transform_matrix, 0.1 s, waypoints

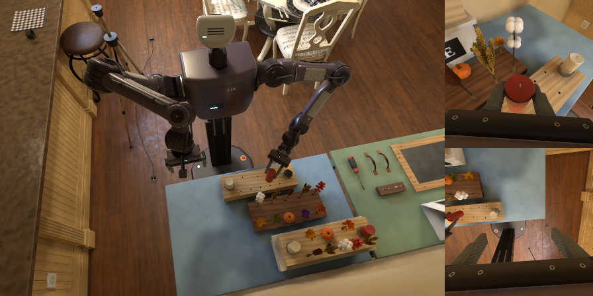R 403 -185 576, 0 0 -100, 0 -100 0, 110. L 358 199 194, 54 -55 -64, -71 -70 0, 43. Base. Camera 816 -113 1486, -45 7 -89, 19 98 -3
right matrix: 1.000 0.000 -0.003 0.403 0.000 -1.000 -0.001 -0.185 -0.003 0.001 -1.000 0.576; gripper: 0.110
left matrix: 0.447 -0.714 0.538 0.358 -0.459 -0.700 -0.547 0.199 0.768 -0.003 -0.641 0.194; gripper: 0.043
base: 0.000 0.000 0.000

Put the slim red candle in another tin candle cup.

right matrix: 1.000 0.000 -0.002 0.403 0.000 -1.000 0.000 -0.184 -0.002 0.000 -1.000 0.576
left matrix: 0.460 -0.698 0.549 0.340 -0.448 -0.716 -0.535 0.298 0.766 0.000 -0.642 0.188; gripper: 0.037
